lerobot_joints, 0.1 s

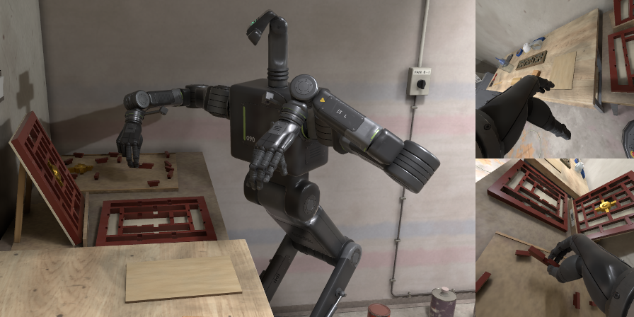R joints 107 120 -102 127 105 -64 -35, 253 -423 935, -2 -1 -100, 78 62 -2, 7, tips 15 35 124, 24 58 125, 6 57 125, -10 41 57, -22 41 52. L joints 78 69 -39 142 80 -104 64, 337 254 1082, 0 0 -100, -100 0 0, 96, tips 15 12 123, 21 -106 124, 4 -106 125, -13 -107 122, -28 -104 102. Torso joints 274. Base. Camera 1240 1021 1497, -69 -66 -30, -70 72 2
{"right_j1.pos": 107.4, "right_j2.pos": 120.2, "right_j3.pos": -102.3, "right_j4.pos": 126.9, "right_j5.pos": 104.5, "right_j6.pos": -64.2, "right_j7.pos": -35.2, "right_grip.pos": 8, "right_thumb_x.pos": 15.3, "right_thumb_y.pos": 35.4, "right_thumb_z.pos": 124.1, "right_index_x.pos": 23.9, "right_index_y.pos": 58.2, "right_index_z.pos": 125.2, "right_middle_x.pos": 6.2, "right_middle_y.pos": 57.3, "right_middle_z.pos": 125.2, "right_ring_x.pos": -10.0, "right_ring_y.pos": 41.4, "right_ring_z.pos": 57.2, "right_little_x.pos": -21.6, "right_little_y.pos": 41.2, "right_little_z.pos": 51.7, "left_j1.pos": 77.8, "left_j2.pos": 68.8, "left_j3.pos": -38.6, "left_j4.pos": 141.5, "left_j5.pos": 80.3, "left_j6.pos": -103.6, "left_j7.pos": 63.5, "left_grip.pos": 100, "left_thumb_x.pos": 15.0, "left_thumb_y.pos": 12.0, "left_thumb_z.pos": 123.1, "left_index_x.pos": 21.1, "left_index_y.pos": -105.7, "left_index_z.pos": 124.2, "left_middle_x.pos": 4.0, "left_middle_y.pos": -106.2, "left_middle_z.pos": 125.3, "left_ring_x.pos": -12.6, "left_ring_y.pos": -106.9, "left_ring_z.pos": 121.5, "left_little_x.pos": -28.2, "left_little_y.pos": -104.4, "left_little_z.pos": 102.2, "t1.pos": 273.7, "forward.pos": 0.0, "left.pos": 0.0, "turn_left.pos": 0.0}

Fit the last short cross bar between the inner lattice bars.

{"right_j1.pos": 109.5, "right_j2.pos": 107.3, "right_j3.pos": -106.4, "right_j4.pos": 124.5, "right_j5.pos": 109.9, "right_j6.pos": -64.7, "right_j7.pos": -42.5, "right_grip.pos": 0, "right_thumb_x.pos": 16.3, "right_thumb_y.pos": 47.5, "right_thumb_z.pos": 120.0, "right_index_x.pos": 22.9, "right_index_y.pos": 52.7, "right_index_z.pos": 123.1, "right_middle_x.pos": 5.4, "right_middle_y.pos": 50.7, "right_middle_z.pos": 122.4, "right_ring_x.pos": -10.5, "right_ring_y.pos": 41.8, "right_ring_z.pos": 56.8, "right_little_x.pos": -21.1, "right_little_y.pos": 40.7, "right_little_z.pos": 52.0, "left_j1.pos": 77.4, "left_j2.pos": 69.0, "left_j3.pos": -38.7, "left_j4.pos": 141.7, "left_j5.pos": 80.0, "left_j6.pos": -103.3, "left_j7.pos": 63.5, "left_grip.pos": 100, "left_thumb_x.pos": 15.0, "left_thumb_y.pos": 11.9, "left_thumb_z.pos": 123.1, "left_index_x.pos": 21.1, "left_index_y.pos": -105.6, "left_index_z.pos": 124.2, "left_middle_x.pos": 4.0, "left_middle_y.pos": -106.2, "left_middle_z.pos": 125.3, "left_ring_x.pos": -12.6, "left_ring_y.pos": -106.9, "left_ring_z.pos": 121.5, "left_little_x.pos": -28.2, "left_little_y.pos": -104.3, "left_little_z.pos": 102.2, "t1.pos": 275.4, "forward.pos": 0.1, "left.pos": 0.0, "turn_left.pos": 0.0}
